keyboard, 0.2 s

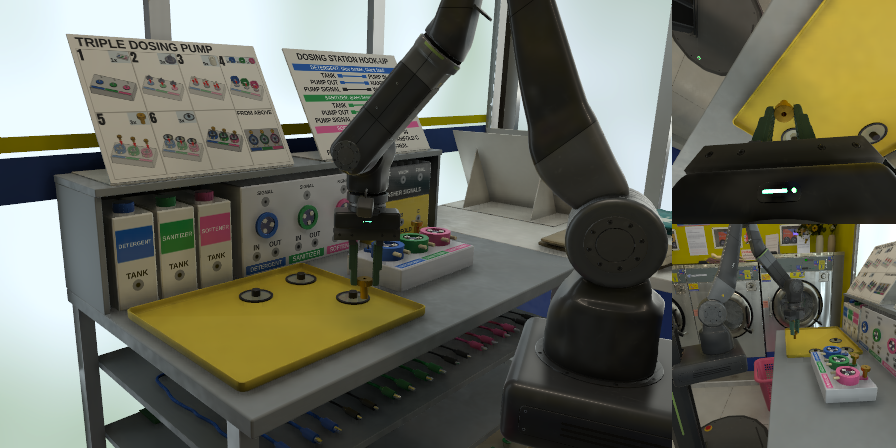R 55 328 947, 0 100 0, -100 0 0, 27. Base. Camera 418, 0 24 97, 100 -1 0

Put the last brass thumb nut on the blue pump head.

> d3 r6 w24 q8 x13
